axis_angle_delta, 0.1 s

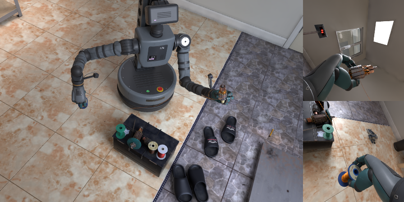R 267 -496 350, -29 0 -96, 95 -9 -29, 27, tips 14 25 123, 24 70 125, 5 64 125, -10 43 55, -22 42 50. L 595 185 630, 56 -57 60, -51 -81 -29, 34, tips 13 -20 125, 23 -70 125, 6 -69 125, -10 -43 56, -22 -42 51. Camera 1254 -508 1595, -57 26 -78, 29 95 11

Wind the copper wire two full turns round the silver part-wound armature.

right position: 0.5 0.2 1.5; rotation: 0.10 -0.37 0.92 9.2; gripper: 1.2; thumb: 0.1 2.4 -0.7; index: -0.2 -1.5 -0.4; middle: 0.1 -1.0 -0.4; ring: 0.0 0.0 0.0; little: 0.0 0.0 0.0
left position: -0.1 0.0 0.4; rotation: 0.83 0.11 -0.55 0.9; gripper: 1.9; thumb: 0.5 -3.7 -1.2; index: -0.2 1.7 -0.5; middle: 0.0 1.5 -0.7; ring: 0.0 0.1 0.0; little: 0.1 0.1 0.1
